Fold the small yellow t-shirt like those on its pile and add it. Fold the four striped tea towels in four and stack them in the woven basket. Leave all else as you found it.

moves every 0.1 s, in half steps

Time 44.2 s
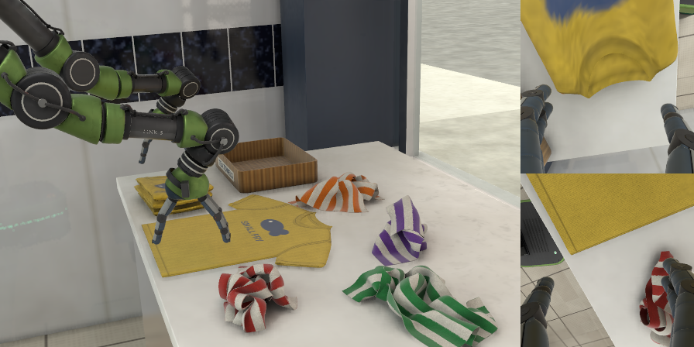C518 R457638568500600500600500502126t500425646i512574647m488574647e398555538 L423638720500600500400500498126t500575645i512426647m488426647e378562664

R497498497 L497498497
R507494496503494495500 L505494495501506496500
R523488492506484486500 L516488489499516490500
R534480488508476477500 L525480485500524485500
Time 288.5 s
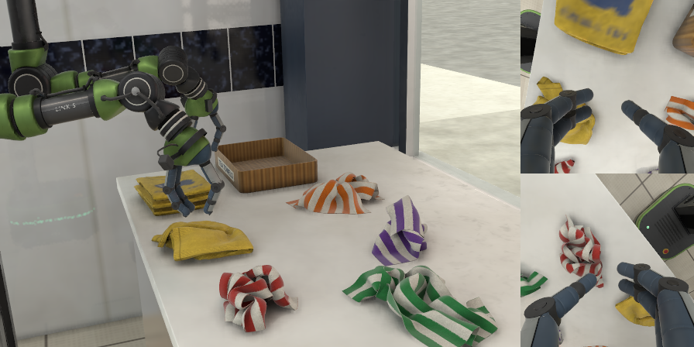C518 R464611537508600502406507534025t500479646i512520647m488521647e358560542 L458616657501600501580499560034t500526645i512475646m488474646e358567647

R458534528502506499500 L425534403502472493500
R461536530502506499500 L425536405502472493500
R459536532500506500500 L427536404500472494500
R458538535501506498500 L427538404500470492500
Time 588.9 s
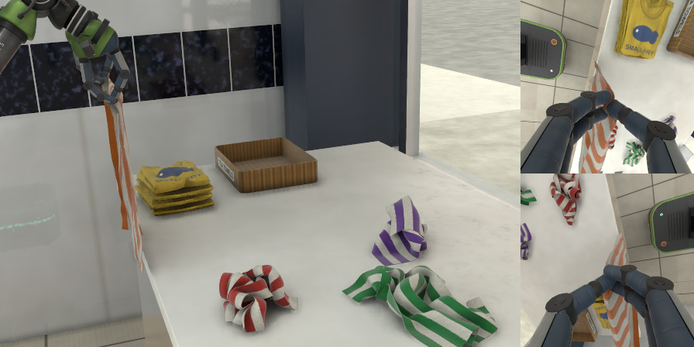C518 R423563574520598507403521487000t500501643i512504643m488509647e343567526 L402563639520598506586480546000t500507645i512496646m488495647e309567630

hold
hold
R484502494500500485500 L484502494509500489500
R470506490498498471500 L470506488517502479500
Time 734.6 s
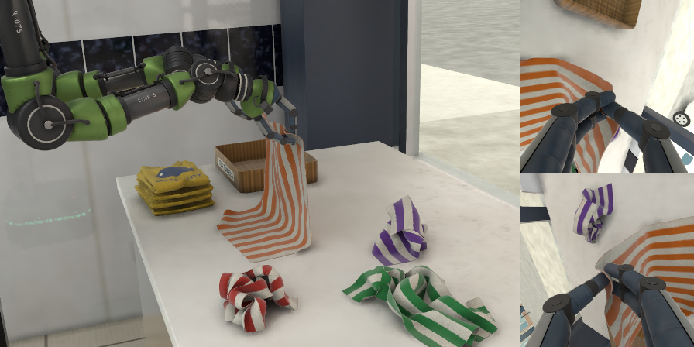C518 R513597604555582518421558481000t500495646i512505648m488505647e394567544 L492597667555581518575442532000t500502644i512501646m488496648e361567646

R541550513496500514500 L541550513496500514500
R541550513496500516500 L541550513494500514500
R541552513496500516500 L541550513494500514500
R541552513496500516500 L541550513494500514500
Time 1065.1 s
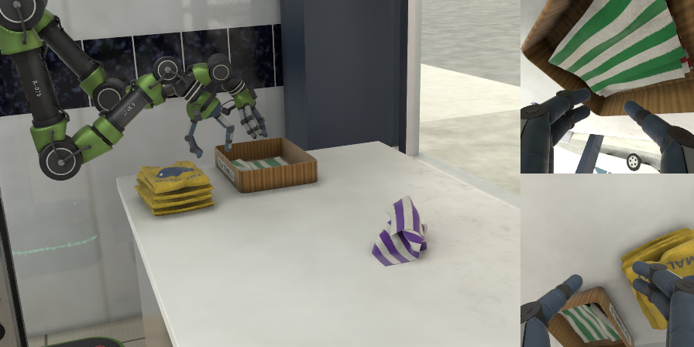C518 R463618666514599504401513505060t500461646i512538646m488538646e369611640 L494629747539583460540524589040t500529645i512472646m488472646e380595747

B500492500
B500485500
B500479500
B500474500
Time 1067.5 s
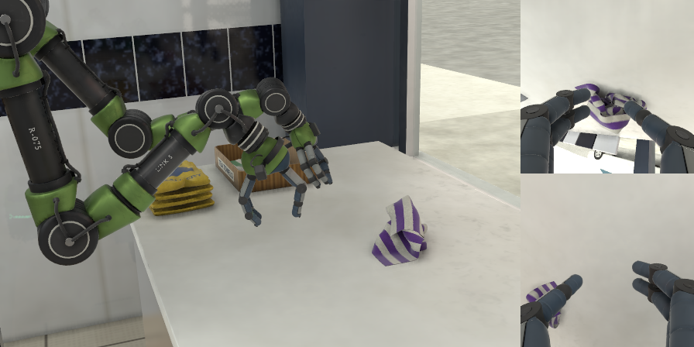C518 R503618540514599504401513504060t500461646i512538646m488538646e409611514 L534629621539583460539524589040t500529645i512472646m488472646e420595620

B500437500
B500440501
B500443500
B500447500
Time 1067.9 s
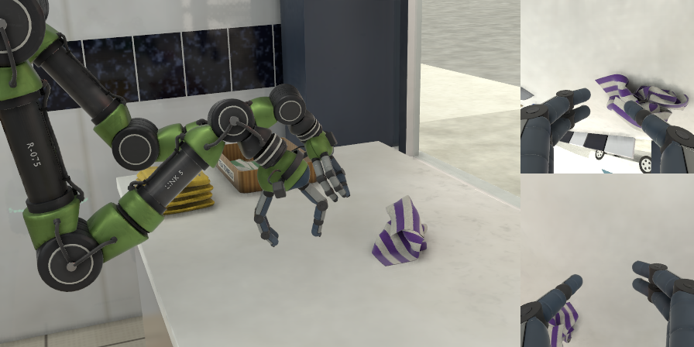C518 R511618516514599505401513504060t500461646i512538646m488538646e417611489 L541629597539583460539524589040t500529645i512472646m488472646e427595596

B501452500
B501457500
B500463500
B500468500
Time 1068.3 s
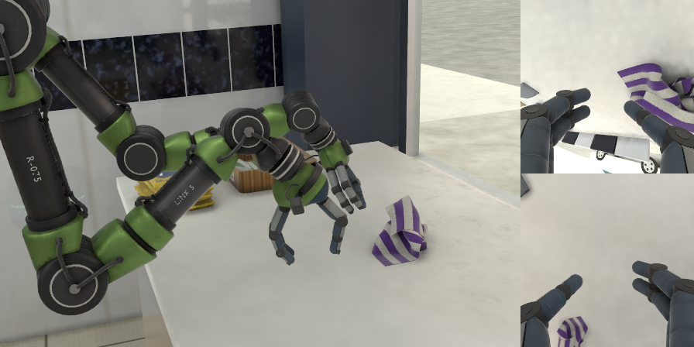C518 R517618498513599505401513504060t500461646i512538646m488538646e422611472 L547629579539583460539524589040t500529645i512472646m488472646e433595578

B500473500
B500479500
B500485500
B500491500
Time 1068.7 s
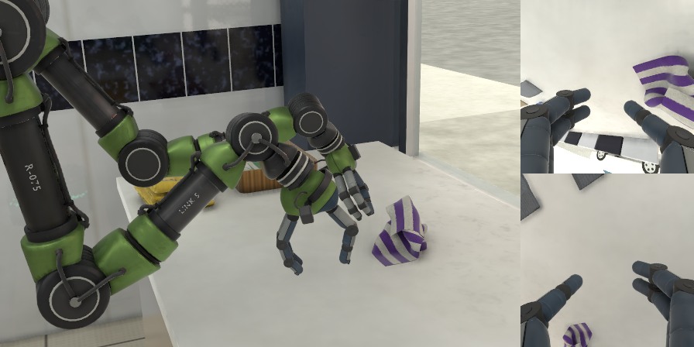C518 R519618489514599505401513504060t500461646i512538646m488538646e425611463 L549629570539583460539524589040t500529645i512472646m488472646e436595569

hold
hold
hold
hold
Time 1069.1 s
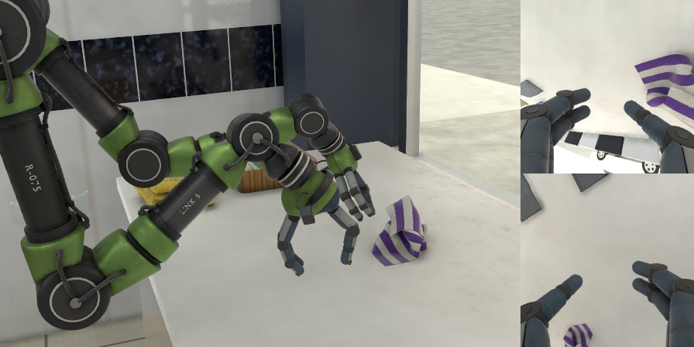C518 R519618489514599504401513504060t500461646i512538646m488538646e425611462 L550629570539583460539524589040t500529645i512472646m488472646e436595569

hold
hold
L509524504
L522548510
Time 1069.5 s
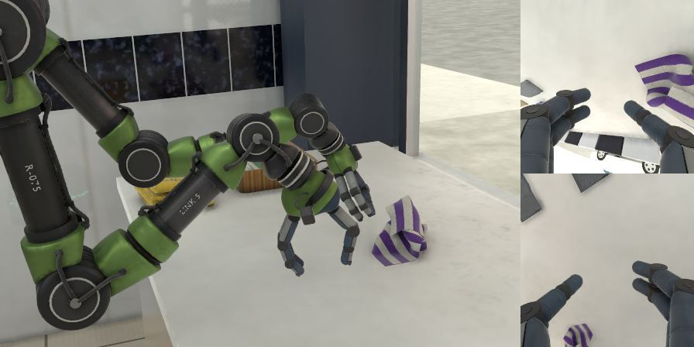C518 R519618488514599504401513504060t500461646i512538646m488538646e425611462 L550630570539583460539524589040t500529645i512472646m488472646e436595569

L529570515
L533578515
L535582515
L533582515500498500500
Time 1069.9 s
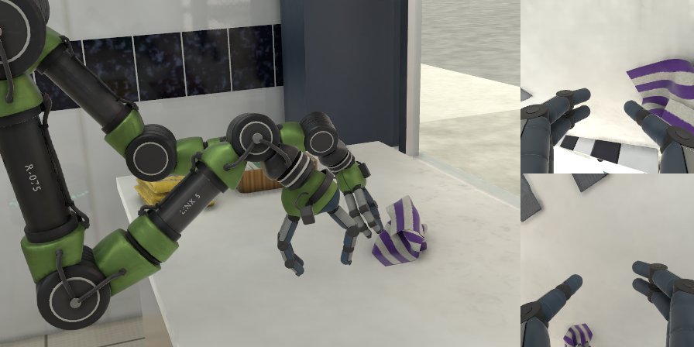C518 R519618489514599504401513504060t500461646i512538646m488538646e425611462 L555641572538583460539524589040t500529645i512472646m488472646e441591570

L524584512
L513582509
L503562503
hold
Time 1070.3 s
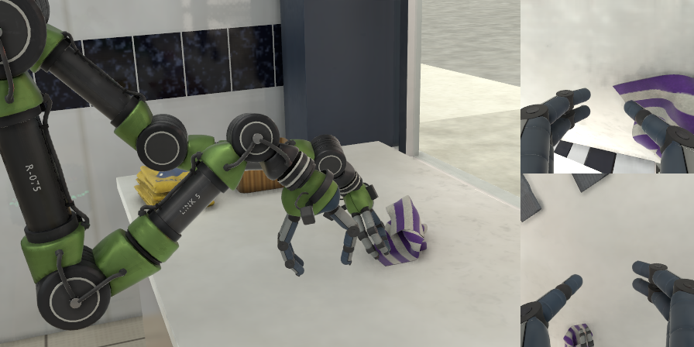C518 R519618488514599504401513504060t500461646i512538646m488538646e425611462 L559654573538583460539525589040t500529645i512472646m488472646e446587571

hold
hold
hold
hold
L498502501
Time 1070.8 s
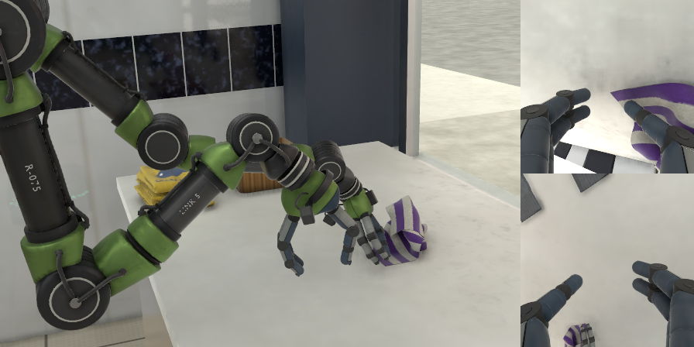C518 R519618488514599504401513504060t500461646i512538646m488538646e425611462 L559656573539583460539524589040t500529645i512472646m488472646e446587571

L498506501
L499510502
L499510502
L498508501
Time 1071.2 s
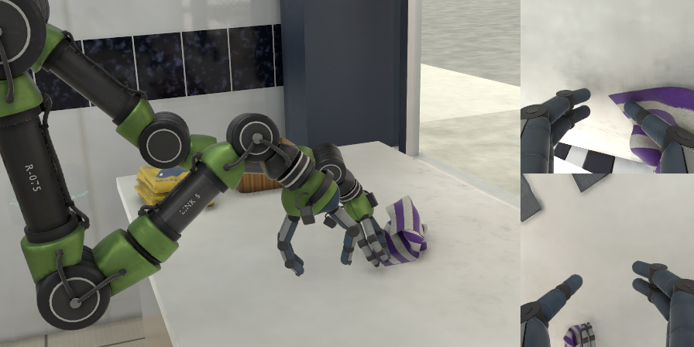C518 R519618488514599504401513504060t500461646i512538646m488538646e425611462 L559657574539583460539524589039t500529645i512472646m488472646e447586571

hold
hold
L496502499500500500500
Lt500501501
hold
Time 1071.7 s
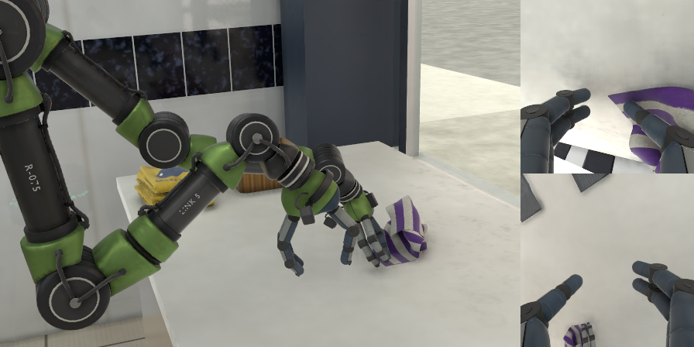C518 R519618489514599504401513504060t500461646i512538646m488538646e425611462 L559658574539583461539524589039t500528645i512472646m488472646e447586571

L493502498500502500500
R493500498502502499500 L478504496502510506500t500502501
R489500497501504498500 L462506492505518509500
R484500496501506498500 L447506490506526515500
